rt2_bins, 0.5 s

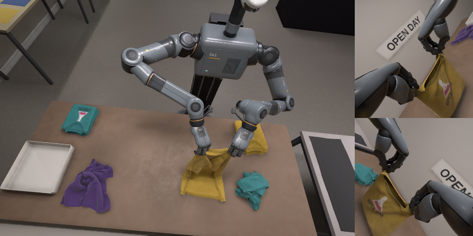R 571 -88 327, 25 0 -97, 88 43 22, 0, tips 16 47 120, 24 53 123, 6 58 125, -13 51 121. L 563 62 328, 24 -2 -97, -89 41 -23, 0, tips 16 -44 121, 24 -56 125, 6 -56 125, -13 -49 121. Base. Camera 846 -233 1085, -50 2 -87, -8 99 7

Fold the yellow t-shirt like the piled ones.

0 74 128 75 128 142 129 255 128 128 128 128 128 128 128 128 128 128 128 128 76 127 77 128 142 128 255 128 128 128 128 128 128 128 128 128 128 128 128 128 128 128
